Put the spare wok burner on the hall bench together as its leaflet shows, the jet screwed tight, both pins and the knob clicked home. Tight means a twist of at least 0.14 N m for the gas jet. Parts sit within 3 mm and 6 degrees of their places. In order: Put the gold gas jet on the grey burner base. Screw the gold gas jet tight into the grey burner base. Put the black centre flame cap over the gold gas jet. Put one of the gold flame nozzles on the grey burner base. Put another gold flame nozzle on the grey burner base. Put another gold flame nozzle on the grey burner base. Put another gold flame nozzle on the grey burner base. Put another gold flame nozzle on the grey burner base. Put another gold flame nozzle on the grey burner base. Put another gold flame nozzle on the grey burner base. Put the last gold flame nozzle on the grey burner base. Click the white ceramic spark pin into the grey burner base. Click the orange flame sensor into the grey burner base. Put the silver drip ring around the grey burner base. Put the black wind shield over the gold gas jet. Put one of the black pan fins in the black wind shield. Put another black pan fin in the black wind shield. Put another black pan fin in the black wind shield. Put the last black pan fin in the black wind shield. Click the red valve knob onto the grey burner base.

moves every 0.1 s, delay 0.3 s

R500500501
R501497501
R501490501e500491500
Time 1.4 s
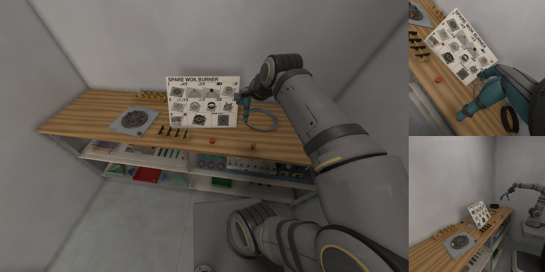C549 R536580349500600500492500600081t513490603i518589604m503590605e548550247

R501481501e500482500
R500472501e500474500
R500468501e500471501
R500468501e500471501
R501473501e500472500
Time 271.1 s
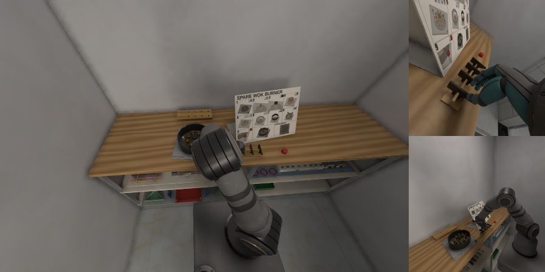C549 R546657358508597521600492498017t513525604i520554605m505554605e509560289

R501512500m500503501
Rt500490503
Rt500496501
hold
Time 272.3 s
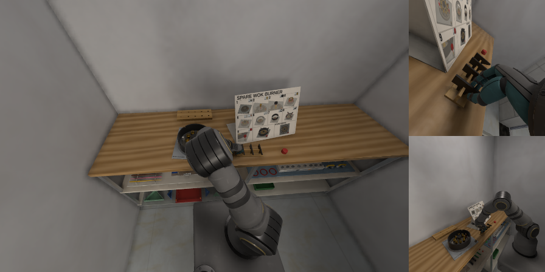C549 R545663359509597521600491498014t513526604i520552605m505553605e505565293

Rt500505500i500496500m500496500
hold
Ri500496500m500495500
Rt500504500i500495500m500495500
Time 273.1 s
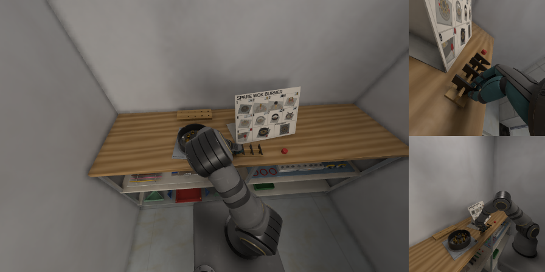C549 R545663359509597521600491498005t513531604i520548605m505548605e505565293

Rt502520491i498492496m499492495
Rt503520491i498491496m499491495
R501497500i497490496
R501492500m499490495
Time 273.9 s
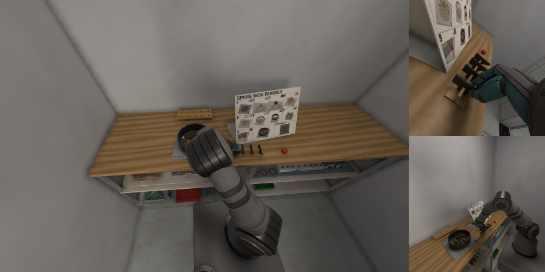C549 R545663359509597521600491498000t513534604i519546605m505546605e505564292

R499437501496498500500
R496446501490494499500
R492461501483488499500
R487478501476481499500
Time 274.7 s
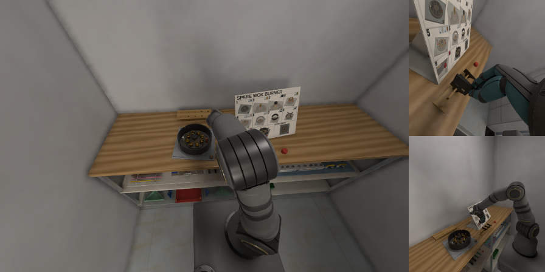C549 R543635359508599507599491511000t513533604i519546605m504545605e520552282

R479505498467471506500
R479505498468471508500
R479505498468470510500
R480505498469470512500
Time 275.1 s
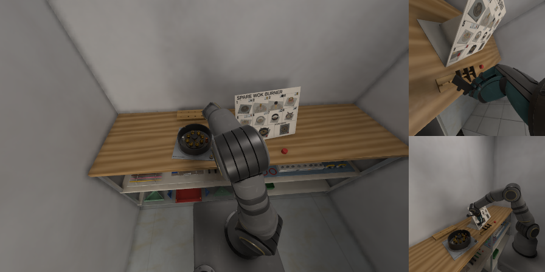C549 R537634357510596473591502541000t512533604i520545605m505546605e518554286

R480504498470470513500
R481504498471469514500
R481504498472469516500
R482504498474469517500
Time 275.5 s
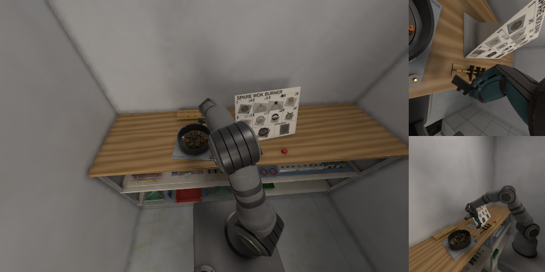C549 R530636355515582445572529563000t512533604i520545605m505546605e517557292

R483504499475469519500
R483503500476468520500
R484503501477468521500
R485502501479468522500
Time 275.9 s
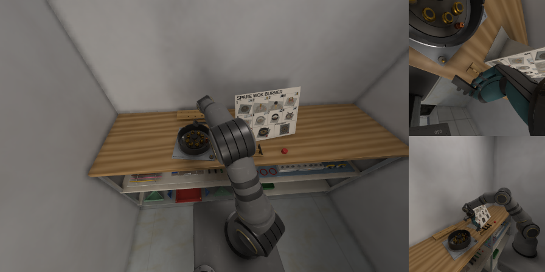C549 R524637354526565428541560569000t512533604i520545605m505546605e517561298

R486502502480468523500
R487502503482468525500
R487501504483468526500
R487501505485468527500t503518492
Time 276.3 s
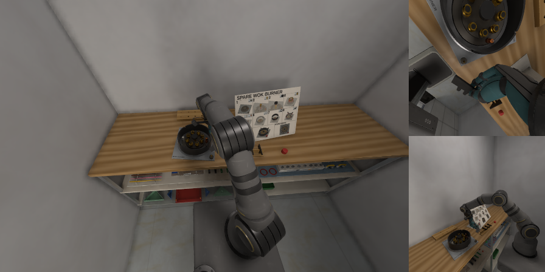C549 R518637354540553425502581558000t512533604i520545605m505546605e519564303

R488501505487468528500
R489501506488469529500
R490501507490469529500
R490500508491469530500
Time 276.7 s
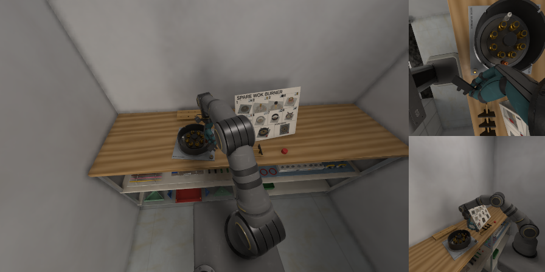C549 R514638355552551431461585534000t512533604i520545605m505546605e522568308

R490500508493470531500
R490499509495470532500
R490499510497471533500
R491498510499471534500
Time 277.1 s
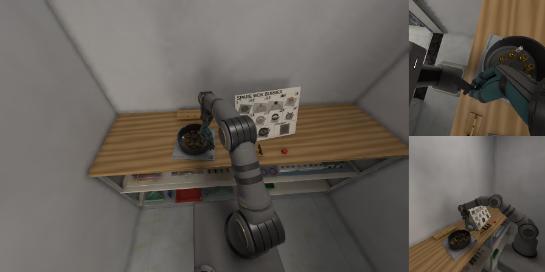C549 R510639358556561444428570505000t513533604i520545605m505546604e525571313

R491497511500472534500
R492496511502473535500
R492496512504474535500
R493499511505476534500
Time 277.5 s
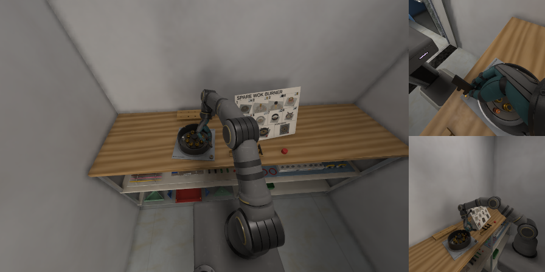C549 R507639361547578458412540475000t512533604i520545605m505546604e529576317

R494506510505479530500
R496516508505484523500
R498522506504490515500
R499522503502495508500
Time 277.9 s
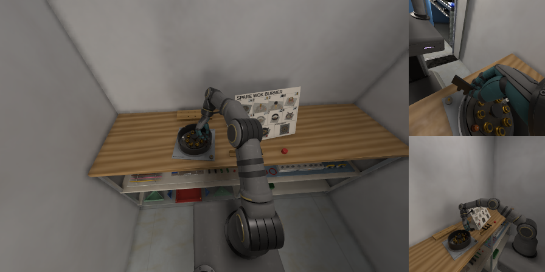C549 R503638365524593472414507449000t512533604i520545605m505546604e533580321

R500517501
hold
hold
R500501500
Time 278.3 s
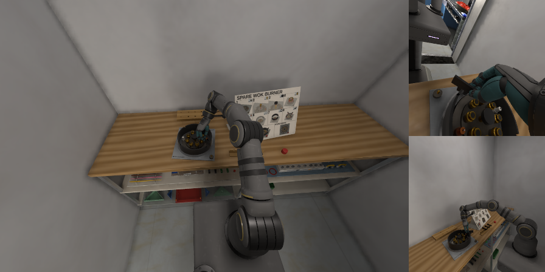C549 R501645368508597479423492437000t512533604i520545605m505546604e536584323

hold
hold
R501500499499501498500
R501500499498502496500
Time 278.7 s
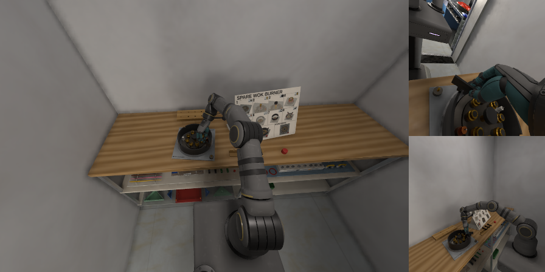C549 R501647368507597479423491436000t512533604i520545605m505546604e536585324

R500501499
R500503499499502498500
R500507499
R501511499e496502501
R501513500e496505503
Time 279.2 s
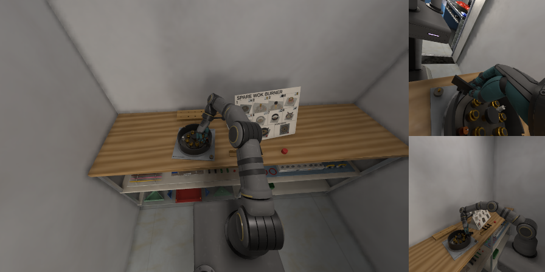C549 R501647368509597477422493438000t512533604i520545605m505546604e535586324

R501514500
hold
hold
hold
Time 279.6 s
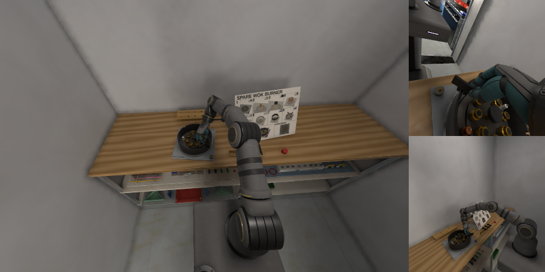C549 R501650367510597477422493438000t512533604i520545605m505546604e534587324

Rt504519492i497489495m499491496
R500500500
hold
R500501500
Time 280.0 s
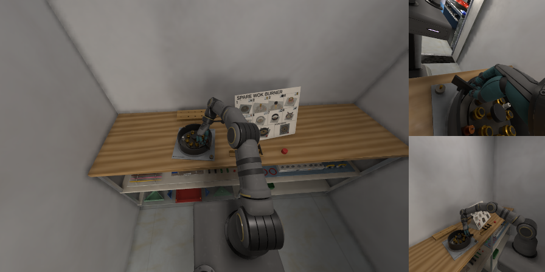C549 R501653367510597477422493438000t512533604i520545605m505546604e534588325

R501504500
R501505500
R501504500
hold
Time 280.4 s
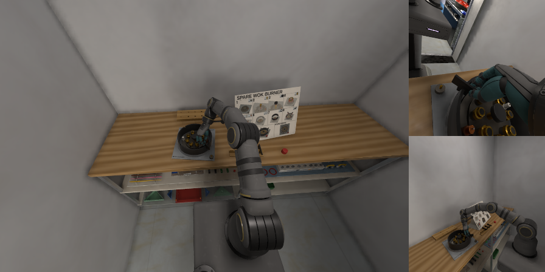C549 R501653367510597477422493438000t513533604i520545605m504545605e534588325

hold
Rt502515494i497491496m500493496
Rt501505498i499497499m500498499
Rt500499500i500501500m500501500
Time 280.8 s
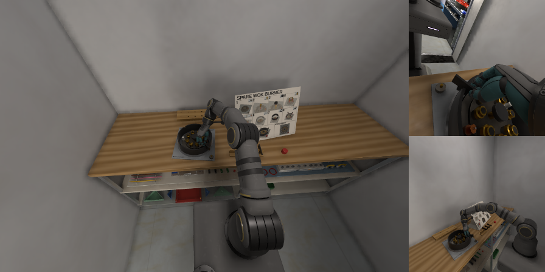C549 R501654367510597477422493438000t513533604i520545605m504546605e534588325

Rt500499500i501501500m500501500
Rt500499500i501502500m500502500
Rt500498500i500502500m500502500
Rt501496500i500504500m500504500
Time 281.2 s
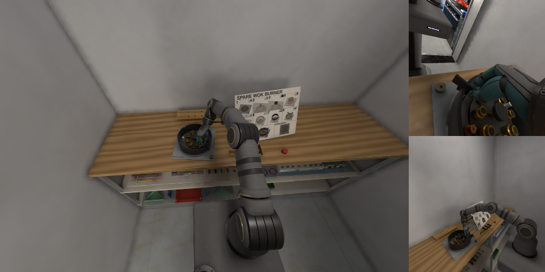C549 R501655367510597477422493438002t512532604i520546605m505546605e534588325

hold
Ri500503500m500503500
Ri500502500
R500497500t500499500
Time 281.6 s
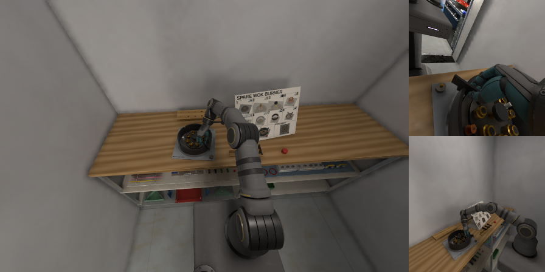C549 R501655367510597477422493438007t512529604i520549605m505549605e534588325

R500484500m501501500
R504469500
R521465500500504500500
R542471500500509500500
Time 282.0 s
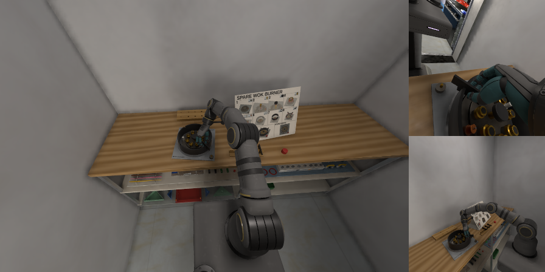C549 R501654367510597477422493438013t513527604i520552605m505552605e534588325

R560483500500516501500
R571491501500521501500
R575496501501525501500
R577499501501526501500
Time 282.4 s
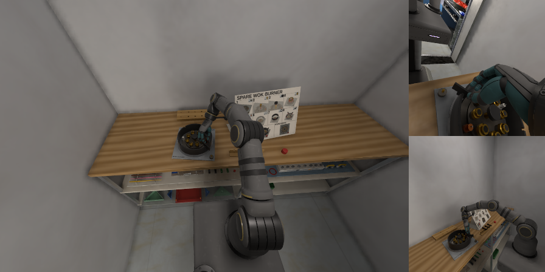C549 R506645368509597477419493441014t513527604i520552605m506553605e538583323

R577502500501527501500
R576506500501527501500
R571516500501525501500
R563526500501522501500
